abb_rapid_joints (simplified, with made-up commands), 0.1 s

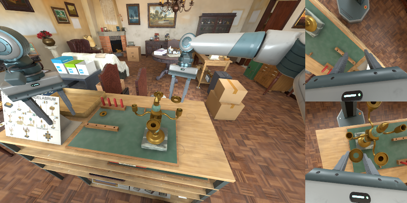R joints 116 26 -107 85 128 -89 78, 594 -104 1127, -23 11 -97, 39 92 1, 54. L joints 118 72 -89 125 -66 107 -77, 419 386 1147, 0 -1 -100, -71 70 -1, 66. Torso joints 705. Base. Camera 143 5 1444, 80 3 -60, 4 -100 0
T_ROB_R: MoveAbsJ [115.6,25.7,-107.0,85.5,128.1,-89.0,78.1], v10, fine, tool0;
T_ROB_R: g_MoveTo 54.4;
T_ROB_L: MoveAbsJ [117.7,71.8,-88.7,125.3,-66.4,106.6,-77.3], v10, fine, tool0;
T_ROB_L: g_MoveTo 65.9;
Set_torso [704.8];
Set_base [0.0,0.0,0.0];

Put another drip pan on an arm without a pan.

T_ROB_R: MoveAbsJ [119.1,28.0,-105.5,92.3,130.4,-90.1,77.6], v300, fine, tool0;
T_ROB_R: g_MoveTo 46.6;
Set_base [0.0,0.2,0.0];
